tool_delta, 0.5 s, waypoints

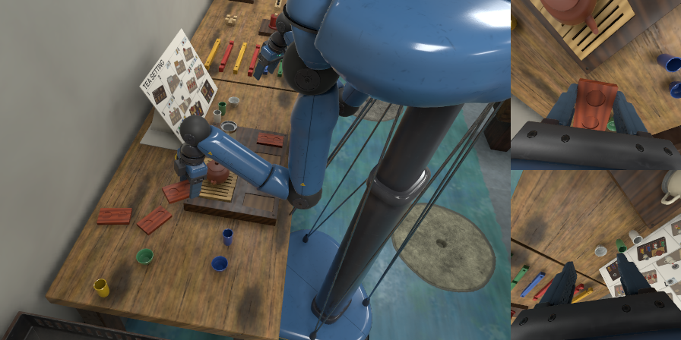R 90 758 1205, -25 95 18, -69 -4 -72, 64. L -130 836 702, -12 99 3, 52 8 -85, 55. Base. Camera 985, 6 73 68, 100 -8 0

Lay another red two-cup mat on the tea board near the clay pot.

R500500500 L698512486498511556492 B500500500
